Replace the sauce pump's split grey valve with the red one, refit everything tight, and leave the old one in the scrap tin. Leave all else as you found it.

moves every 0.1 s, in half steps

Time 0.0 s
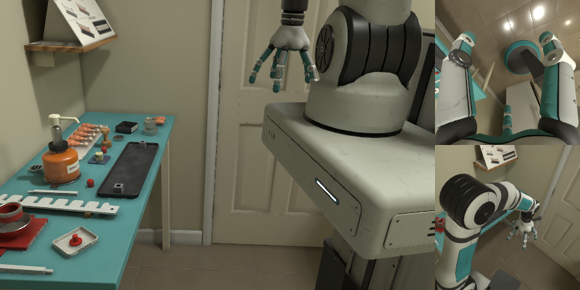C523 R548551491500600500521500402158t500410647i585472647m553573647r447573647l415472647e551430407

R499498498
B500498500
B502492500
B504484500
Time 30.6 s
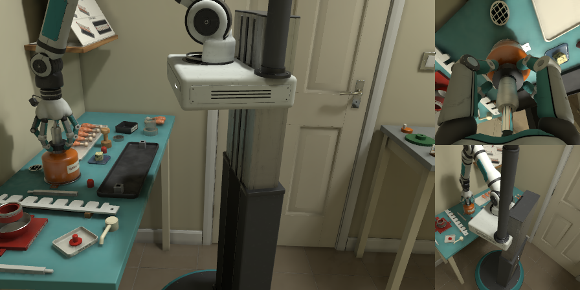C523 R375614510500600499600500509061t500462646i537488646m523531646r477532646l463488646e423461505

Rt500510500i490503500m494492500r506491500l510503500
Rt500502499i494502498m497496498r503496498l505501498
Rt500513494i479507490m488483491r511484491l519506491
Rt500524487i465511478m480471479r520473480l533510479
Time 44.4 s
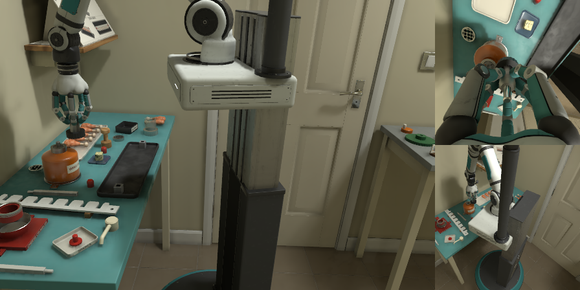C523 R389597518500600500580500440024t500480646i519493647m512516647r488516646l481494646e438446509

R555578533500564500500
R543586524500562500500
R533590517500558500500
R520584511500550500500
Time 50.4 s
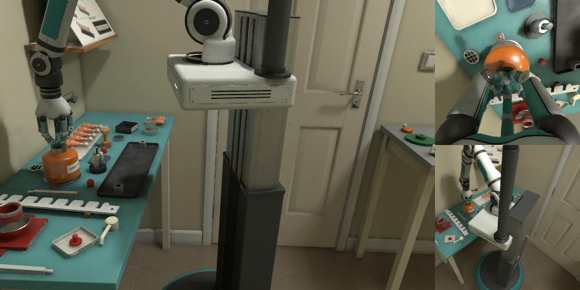C523 R375613510501600500531499405007t500489646i510497647m507509646r493510646l488496646e424461505

R510466509501500502500
R529466530
R548478552500498500500
R558492571
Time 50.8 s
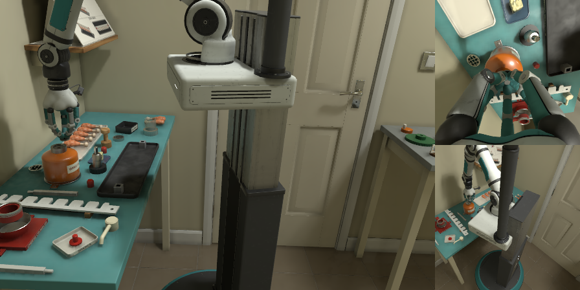C523 R381607516500600500531500405007t500489646i510497647m507509646r493510646l488496646e429455509

R559502582
R557508590500498500500
R555510591
R550514592
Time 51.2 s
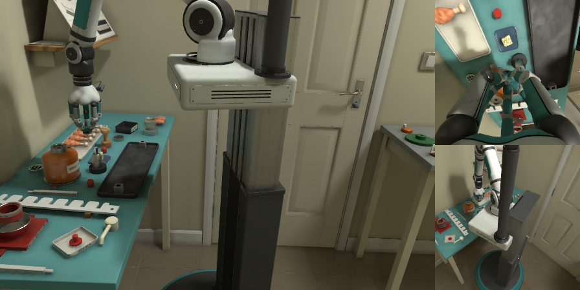C523 R392608535500600499532500405007t500489646i510497647m507509646r493510646l488496646e433453521

R543516594502498499500
R538516597
R532516597502498501500
R530518599500498500500
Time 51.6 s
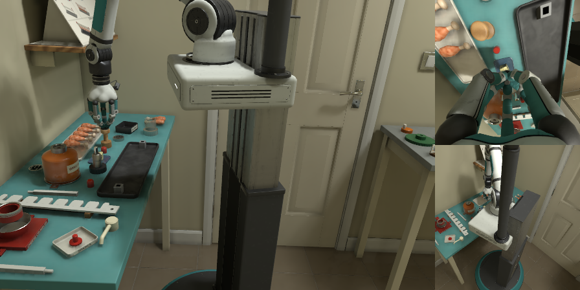C523 R400612556500600500534500406007t500489646i510497647m507509646r493510646l488496646e436457534

R523518601500498500500
R519520600
R515520601502498501500m490487490r509485489l517507488
R509520600
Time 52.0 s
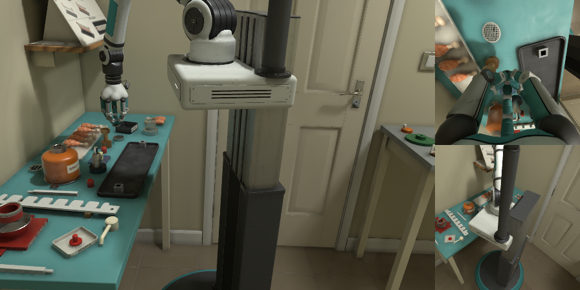C523 R404617579500600499535499406007t500489646i510497647m507509646r493510646l488496646e440464547

R502520600502498501500
R498522601
R492522599502498501500
R488520594
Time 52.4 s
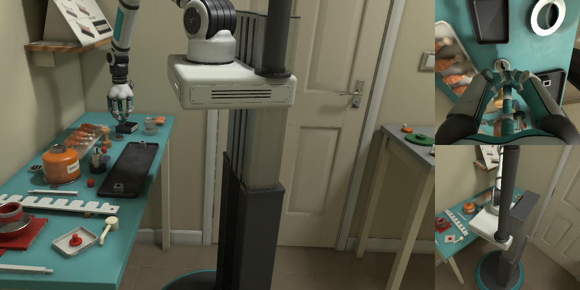C523 R403622601500600499536500407007t500489646i510497647m507509646r492510646l488496646e441475558

R484516585
R485512566
R488508544502498501500
R494502523
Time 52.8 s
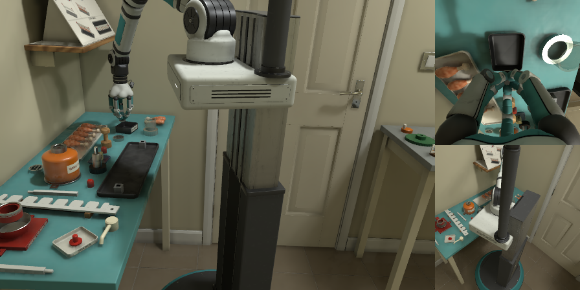C523 R399626616500600500537500407007t500489646i510497647m507509646r492510646l488496646e441486564

hold
hold
hold
hold
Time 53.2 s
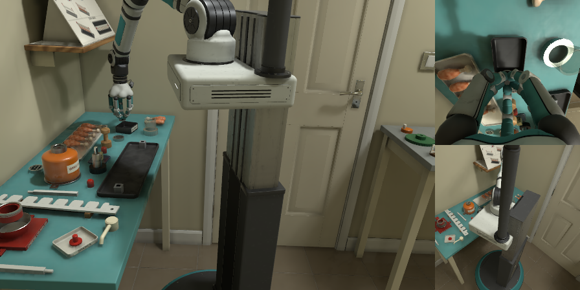C523 R399626617500600500537500407007t500489646i510497647m507509646r492510646l488496646e441486564

hold
hold
R501498496
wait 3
R509502515
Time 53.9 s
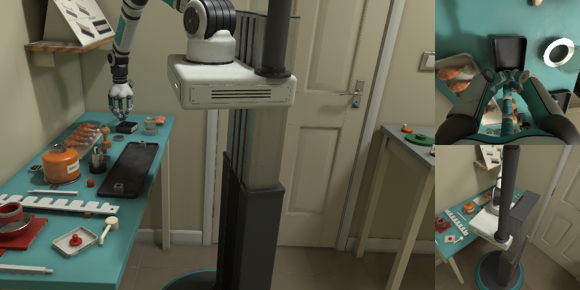C523 R399626617500600500537500407007t500489646i510497647m507509646r492510646l488496646e441486564

R515508529
R517520531
R513530528
R509540515
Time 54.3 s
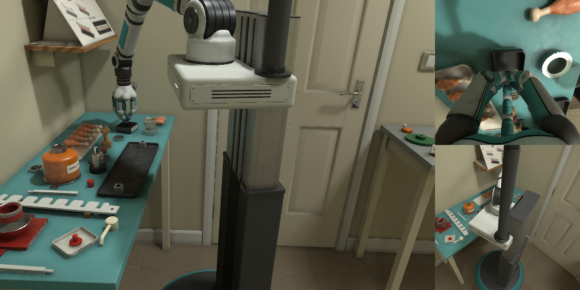C523 R402630624500600500537500407007t500489646i510497647m507509646r492510646l488496646e443493568

R503542503500500500500
R501534498
R501522498
R501510498
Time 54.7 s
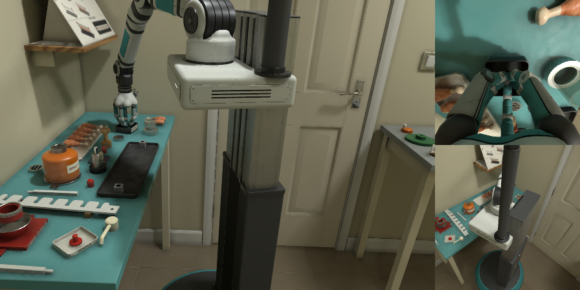C523 R402637624500600500537500407007t500489646i510497647m507509646r492510646l488496646e442500569

R502502499
hold
hold
R501496498t500509494i487504491m493490493r506488492l513505491
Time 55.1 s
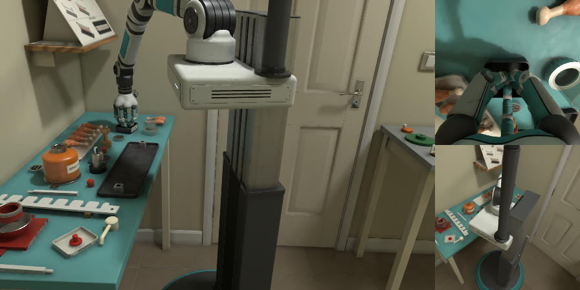C523 R402638624500600500537500407007t500489646i510497647m507509646r492510646l488496646e442500569

Rt500503499i495501498m498497498r502496498l505502498
R501496498t500499500i501500500m500501500r500501500l499500500
R502496499
R502494499t500499499m500500499r500500499
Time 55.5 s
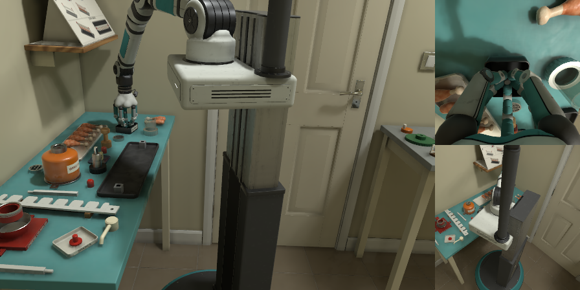C523 R402638624500600500537500407011t500487647i512496647m507511647r491512647l486496647e442500569

R502490499i500500499m500500499r499500499l500500499
R501474498t500498500i502499500m501501500r499501500l498499500
R502456492t500498500i502499500m501501500l498499500
R504448468m501501500r499501500
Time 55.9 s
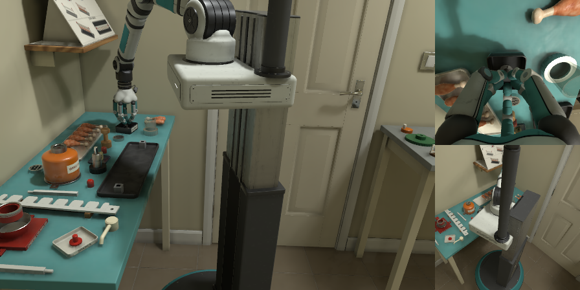C523 R402632623500600500537500407014t500485646i513495647m508512646r491512646l484495647e443495568

R505452441i502499500m501501500
R506460417m501501500r500501500l501500500
R508468401
R507474394i501500500
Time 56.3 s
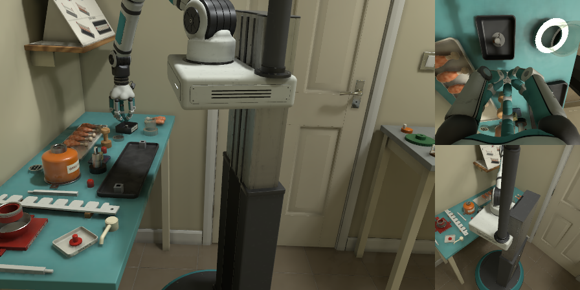C523 R403624604500600500537500407015t500485646i515495647m509512646r491513646l485495647e442479561

R507478394
R508482392
R510484393
R510486393
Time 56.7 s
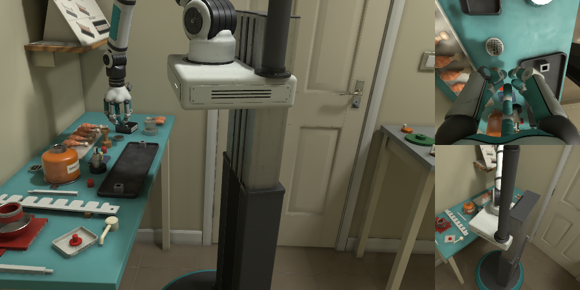C523 R405620581500600500537501407015t500484646i515495647m509513646r491513646l485495647e439468551

R508488392
R508490392
R508490392
R508490392
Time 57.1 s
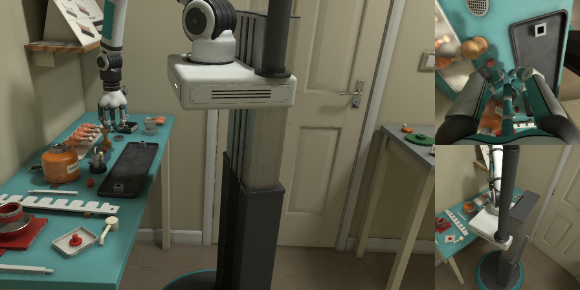C523 R406618557500600500537500407015t500484646i515495647m509513646r491513646l485495647e436461539

R508492392
R510492393
R509492395
R508494392
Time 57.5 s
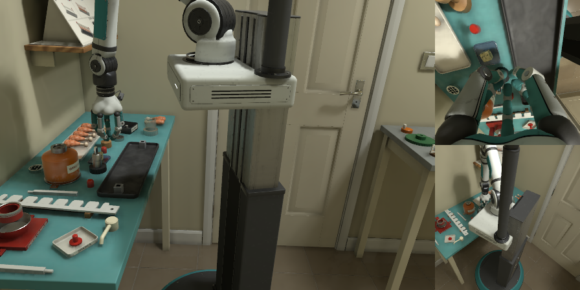C523 R408617534500600500537500407015t500484646i515495647m509513646r491513646l485495647e433456526

R508496392
R510496393
R509496395
R507496394
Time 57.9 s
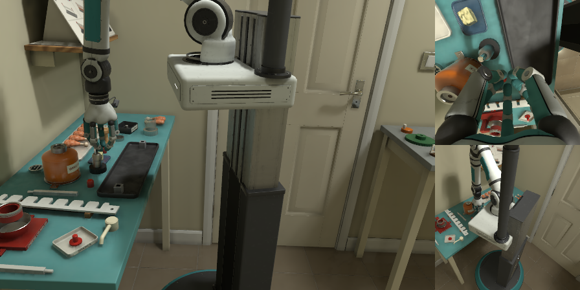C523 R410616511500600500537501407015t500484646i515495647m509513646r491513646l485495647e430454510

R507498394
R510498393
R508498392
R507500394
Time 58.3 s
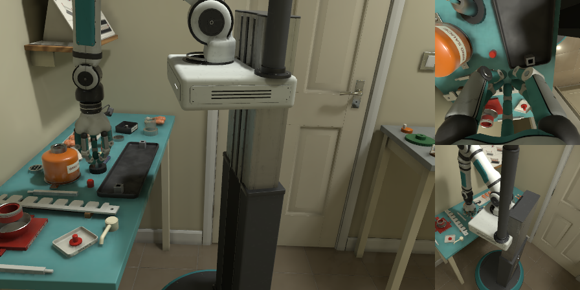C523 R412616487500600501537501407015t500484646i515495647m509513646r491513646l485495647e430453492

R507502394
R507502394
R507502394
R507504394
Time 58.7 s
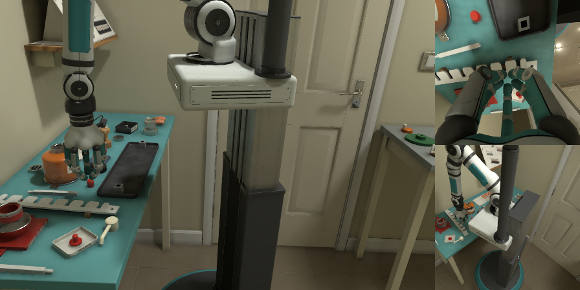C523 R413617463500600501537501407015t500484646i515495647m509513646r491513646l485495647e433455474

R505506394
R507508396
R506508398
R507512403
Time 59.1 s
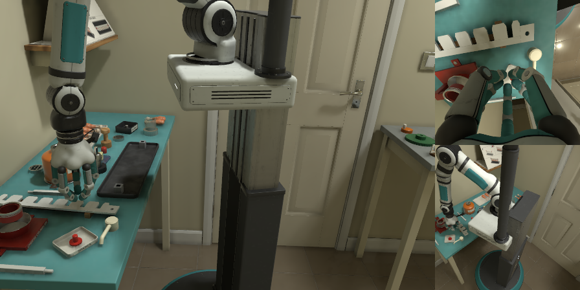C523 R415619440500600501537501407015t500484646i515495647m509513646r491513646l485495647e438458459

R507516411
R505520433
R504520460
R503512482
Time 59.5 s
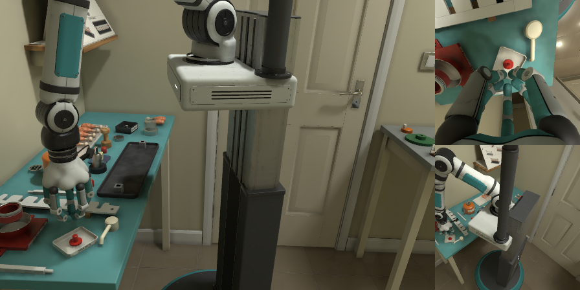C523 R416624427500600501537501407015t500484646i515495647m509513646r491513646l485495647e440464449

hold
hold
hold
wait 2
R501500504
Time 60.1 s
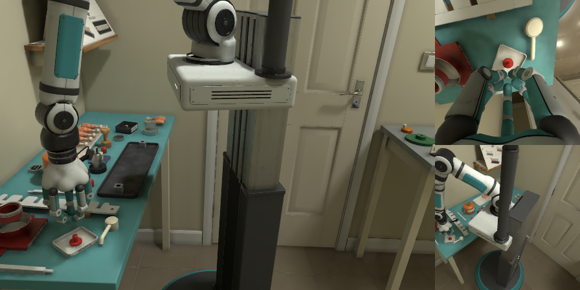C523 R416624427500600500537500407015t500484646i515495647m509513646r491513646l485495647e440465449

R502498507
R502498507
hold
hold
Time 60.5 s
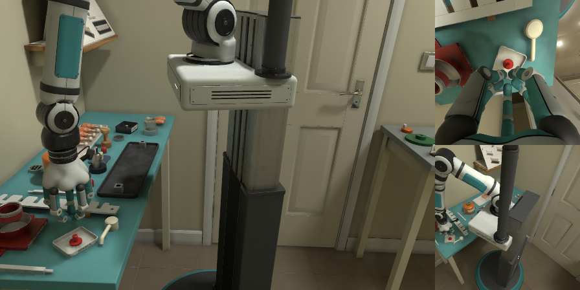C523 R416624427500600500537500407015t500484646i515495647m509513646r491513646l485495647e440464449

hold
R502520501t500496501i504499500m502503500r498503500l496499500
R502542499t500493501i506498500m504505500r496505500l494498500
R502554499r497504500
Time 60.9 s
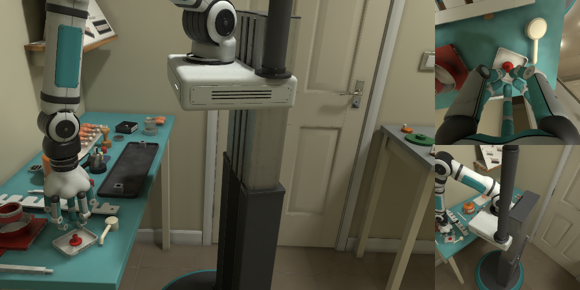C523 R416630427500600500537500407023t500480647i519494647m511516646r488516646l482494646e438469447

R502556501t500497500
R503546503
R501530502
R501514502
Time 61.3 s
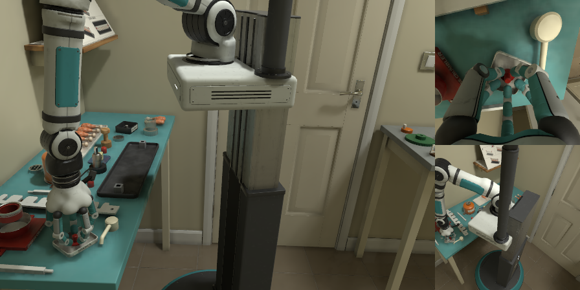C523 R416639427500600500537500407027t500478647i521493647m513518646r487518646l479493647e435477444

hold
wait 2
Rt500504500i496501500m498498500r502498500l503501500
Rt500505500i495502500m497496500r503496500l505502500
Rt500505500i495502500
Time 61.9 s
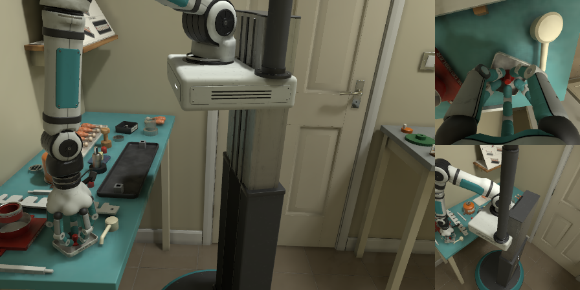C523 R416640427500600500537500407023t500481647i519494647m512516647r489516647l481494647e434478444

Rt500505500i494502500m497496500r503496500l505502500
Rt500505500i494502500m497496500r503496500l505502500
Rt500506500i494502500m497496500r503496500l505502500
Rt500506500i494502499m497496500r503496500l505502500
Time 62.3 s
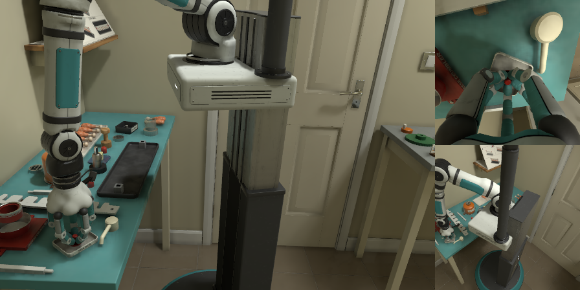C523 R416640427500600500537500407012t500487647i513496648m509512647r492512647l487496647e434478444

Rt500502500m497496500r500499500l506502500
Rt500504497i494502496m497496497r503495497l505501497
Rt500509494i487504492m493490492r507489492l512503492
Rt500513491i481506487m489485487r511484488l518505487
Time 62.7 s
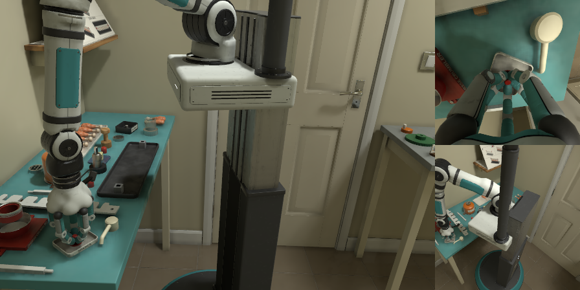C523 R416639427500600500537500407010t500488647i511497647m508511647r492511647l488496648e434478444

Rt500513492m489485488r512484488l518506487
hold
Rl517506488
Rr511485489
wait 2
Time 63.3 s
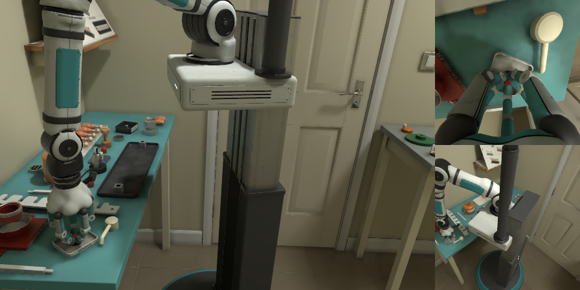C523 R416640427500600500537500407007t500489646i510497647m507510646r493510646l489496646e434478444

R499478504
R497456510
R487444532
R476442558
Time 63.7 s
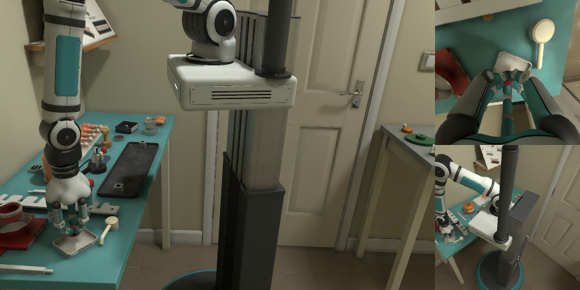C523 R415632430500600500537500407007t500489646i510497647m507510646r493510646l489496646e435471448

R464444575
R459450584
R460454587500502500500
R460456589
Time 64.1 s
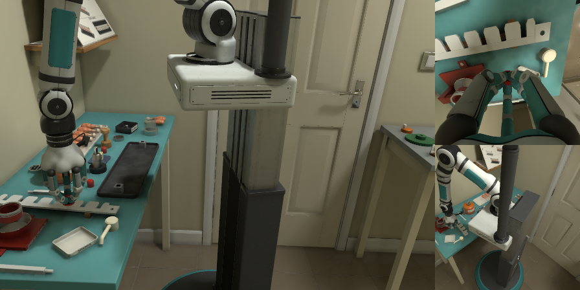C523 R406621447500600499537500407007t500489646i510497647m507510646r493510646l489496646e433461463

R459460591
R458464590502502501500
R457466592
R459466593500502500500
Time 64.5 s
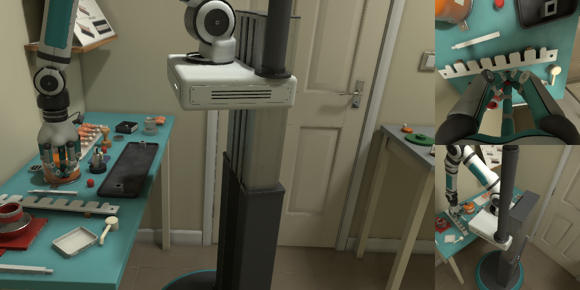C523 R396613466500600500536500407007t500489646i510497647m507510646r493510646l489496646e431455478

R459468593
R457470592502502501500
R457474592
R458478590
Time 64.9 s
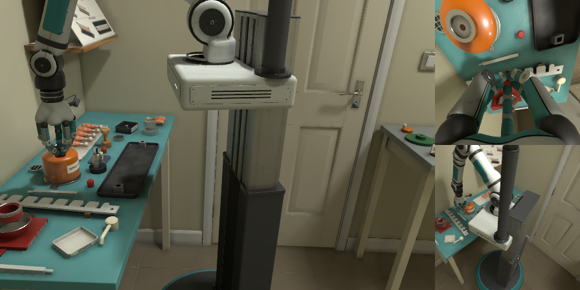C523 R386607486500600500534500406007t500489646i510497647m507510646r493510646l489496646e431452491

R460482587500502500500
R463486579
R467494570
R473502561
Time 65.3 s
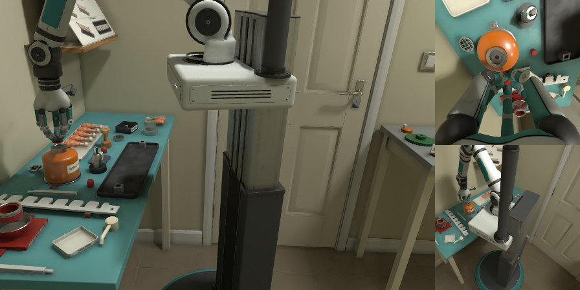C523 R378604503500600499534499406007t500489646i510497647m507510646r493510646l489496646e429454502

R482516545t500512493r512485488
R488528528
R494534513
R499530504
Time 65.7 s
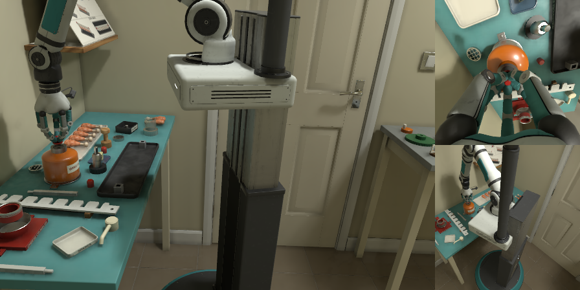C523 R374610510500600499534499406007t500489646i510497647m507510646r493510646l489497646e425459506

R502522501
R504516499
hold
hold
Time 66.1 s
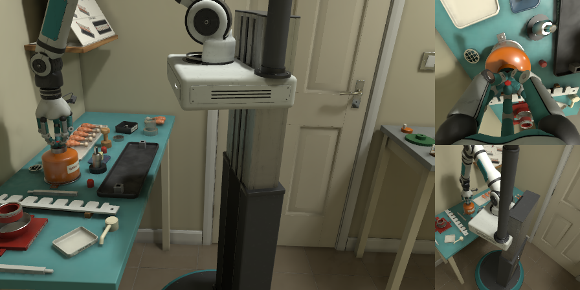C523 R374613510500600500534500406007t500490646i510497647m507510646r493510646l489497646e423461506

R502502501t500509495i486504492m491489492r509489492l513505492
Rt500503499i495502498m497496498r503496498l505502498
Rt500499500i501500500m500501500r500501500l499500500
R502500501
Rt500499499m500500499r500500499
R502496501i501500499m500500499r500500499l499500499
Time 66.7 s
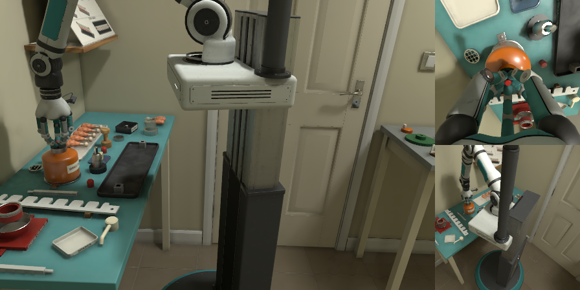C523 R374613510500600500534500406011t500487646i512496647m509511646r492512646l487496647e423461506

R502478501t500497500i503499500m502502500r498502500l497499500
R505460503t500492500i508497499m504506500r496506500l493498500
R522458512500502500500t500489500i510496500m506509500r493509500l490497500
R539470523500504500500t500489500i511496500m507510500r493509500l489496500
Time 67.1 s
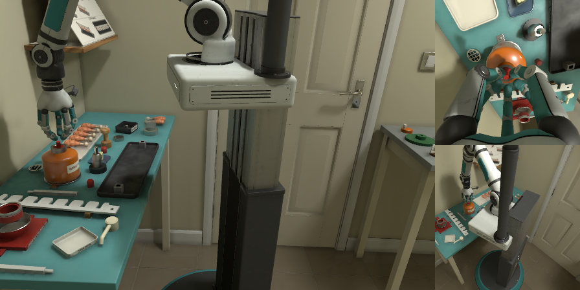C523 R377606512500600500533500405027t500478646i520493646m513517646r487518646l480494646e427456506

R563492537500506500500t500490500i510497500m507509500r493509500l490496500
R578514548500508500500i507498500m504505500r496505500
R582528549500510500500
R576536543500508500500m500501501
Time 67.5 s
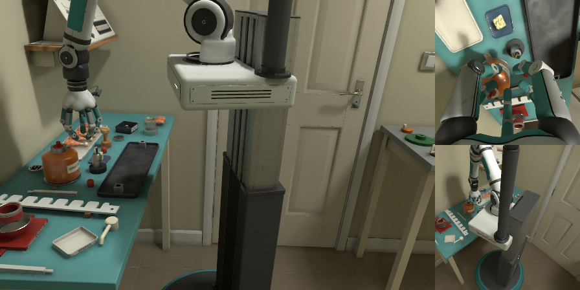C523 R393610522500600499527500404043t500471646i528491646m518524646r482524646l472491646e431453512

R554538531501506498500
R532534519
R516520508
hold
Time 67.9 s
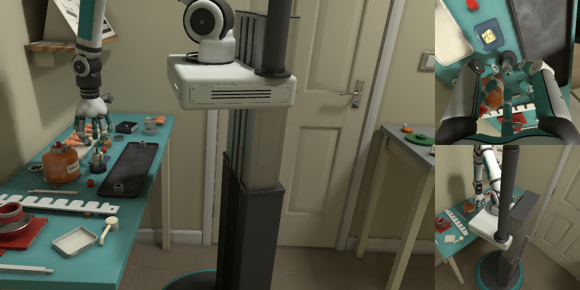C523 R399616525500600500525499403044t500470646i528491646m517524647r482525646l472491646e429457517

hold
hold
hold
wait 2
R501498498
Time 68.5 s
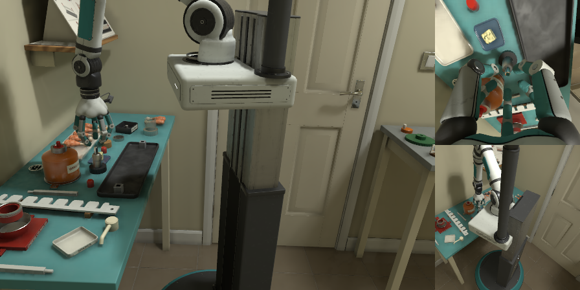C523 R399616525501600500525500403044t500470646i528491646m517524647r482525646l472491646e429457517

hold
hold
hold
R504522501
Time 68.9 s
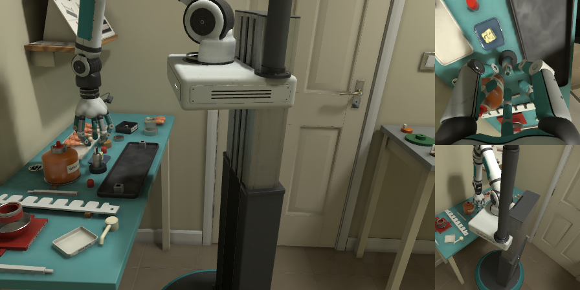C523 R399616525500600500525500403044t500470646i528491646m517524647r482525646l472491646e429457517

R504546499
R502562499
R502562501501500502500
R504550501
